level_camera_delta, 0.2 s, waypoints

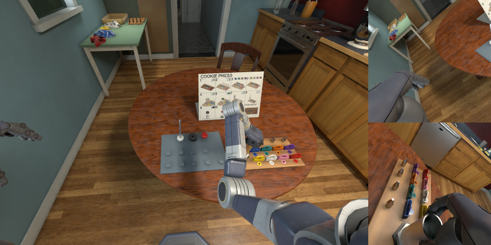R 314 593 418, 2 100 -1, 97 -3 -26, 40, tips 12 19 124, 24 73 125, 6 74 125, -10 43 56, -22 42 51. L -390 310 179, 0 100 0, 8 0 -100, 96, tips 15 12 123, 21 -106 124, 4 -106 125, -13 -107 122, -28 -104 102. Base. Camera 1472, 0 73 68, 100 0 0

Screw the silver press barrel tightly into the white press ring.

R500500500500502500485t510519496i498491498m500491497r500500500l501500500 L500500500 B500500500
